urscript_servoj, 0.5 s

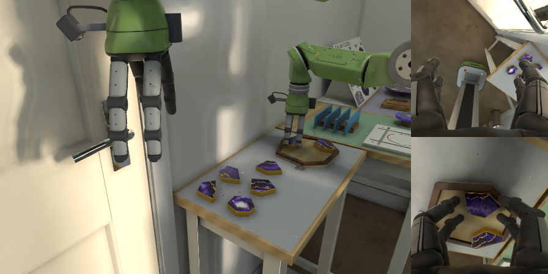R joints 43 4 54 33 144 111 -164, 435 -528 39, 0 -1 -100, -8 -100 1, 62, tips 18 -39 147, 18 39 147, -18 39 147, -18 -37 147. L joints -14 44 49 17 124 143 -118, 646 51 292, 0 0 -100, 24 -97 0, 126, tips 18 74 147, 18 -74 147, -18 -74 147, -18 74 147. Torso joints 761. Base. Camera 481 375 432, 25 -88 -41, -97 -26 -2
servoj([0.7493, 0.0736, 0.9418, 0.5779, 2.5145, 1.9288, -2.8627]) # right
rq_move(129) # right
set_thumb([0.018, -0.039, 0.147]) # right
set_index([0.018, 0.039, 0.147]) # right
set_middle([-0.018, 0.039, 0.147]) # right
set_ring([-0.018, -0.037, 0.147]) # right
servoj([-0.2497, 0.7739, 0.8599, 0.2919, 2.1686, 2.4927, -2.0546]) # left
rq_move(0) # left
set_thumb([0.018, 0.074, 0.147]) # left
set_index([0.018, -0.074, 0.147]) # left
set_middle([-0.018, -0.074, 0.147]) # left
set_ring([-0.018, 0.074, 0.147]) # left
set_torso([0.761])
set_base([0.000, 0.000, 0.0000])

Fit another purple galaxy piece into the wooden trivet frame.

servoj([0.6431, -0.0441, 1.0384, 0.6649, 2.4594, 2.0347, -2.6904]) # right
rq_move(112) # right
set_thumb([0.018, -0.043, 0.147]) # right
set_index([0.018, 0.043, 0.147]) # right
set_middle([-0.018, 0.044, 0.147]) # right
set_ring([-0.018, -0.044, 0.147]) # right
set_base([0.000, 0.000, -0.0003])
